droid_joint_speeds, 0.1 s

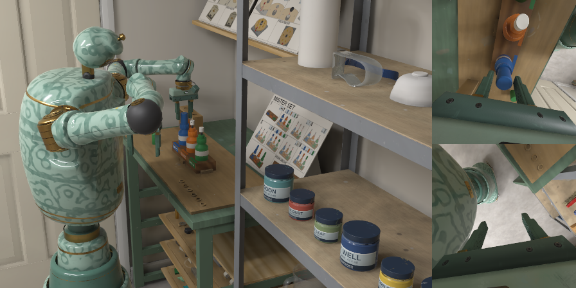R joints 114 24 -83 136 146 -109 57, 267 -70 234, 1 -2 -100, 100 2 1, 74. L joints 100 110 -86 123 134 -118 -5, 273 507 173, 0 -2 -100, -84 -54 1, 43. Torso joints 321. Base. Camera 742 -1673 873, -14 93 -35, 99 15 0

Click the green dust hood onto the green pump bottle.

[0.00, 0.00, 0.00, 0.00, 0.00, 0.00, 0.00, 0.33, -0.04, -0.02, 0.13, 0.00, 0.11, -0.09, 0.08, 0.61, 0.001, 0.000, 0.000, 0.00]
